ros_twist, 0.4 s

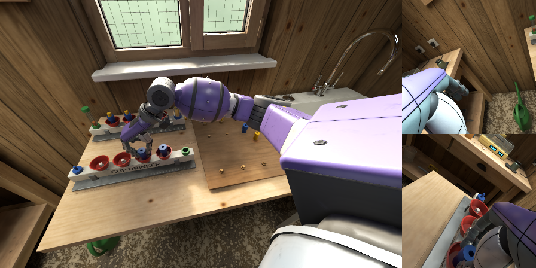R 504 -124 96, -1 0 -100, 53 85 0, 17, tips 15 30 124, 23 61 125, 6 63 125, -10 40 63. L 400 361 341, 0 0 -100, -100 0 0, 96, tips 15 12 123, 21 -106 124, 4 -106 125, -13 -107 122. Base. Head -44 44. Camera 147 -57 474, 52 -50 -70, -69 -72 0

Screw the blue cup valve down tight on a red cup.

right_twist: {linear: {x: 0.001, y: 0.000, z: 0.000}, angular: {x: -0.02, y: -0.01, z: -1.54}}
right_gripper: {position: 0.002}
right_thumb: {thumb_x: 0.003, thumb_y: 0.022, thumb_z: -0.013}
right_index: {index_x: 0.000, index_y: -0.013, index_z: -0.006}
right_middle: {middle_x: 0.001, middle_y: -0.012, middle_z: -0.005}
right_ring: {ring_x: 0.000, ring_y: 0.000, ring_z: -0.006}
left_twist: {linear: {x: 0.000, y: 0.000, z: 0.000}, angular: {x: 0.00, y: 0.00, z: 0.00}}
left_gripper: {position: 0.096}
left_thumb: {thumb_x: 0.000, thumb_y: 0.000, thumb_z: 0.000}
left_index: {index_x: 0.000, index_y: 0.000, index_z: 0.000}
left_middle: {middle_x: 0.000, middle_y: 0.000, middle_z: 0.000}
left_ring: {ring_x: 0.000, ring_y: 0.000, ring_z: 0.000}
cmd_vel: {linear: {x: 0.000, y: 0.000}, angular: {z: 0.000}}
head: {pan: 0.00, tilt: 0.00}
